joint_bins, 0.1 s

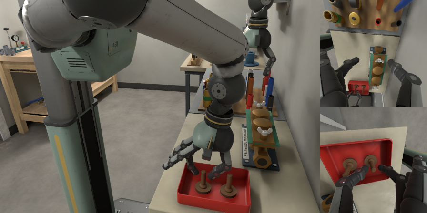R joints 108 43 -124 114 -69 13 -23, 433 -238 61, -18 1 -98, -98 0 18, 21, tips 0 -21 145, 23 93 137, 0 18 146, -23 87 140. L joints 124 26 -123 98 -69 27 -21, 551 156 209, 0 0 -100, 100 1 0, 69, tips 0 44 145, 23 -102 129, 0 -43 147, -23 -102 129. Torso joints 763. Base. Camera 483 -725 468, -28 86 -42, 96 28 -5

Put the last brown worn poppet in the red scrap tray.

128 128 128 128 128 128 128 54 128 128 128 128 129 127 128 128 128 128 130 127 128 128 128 128 128 128 128 141 128 128 128 128 128 128 128 128 128 128 128 128 128 128 128 128
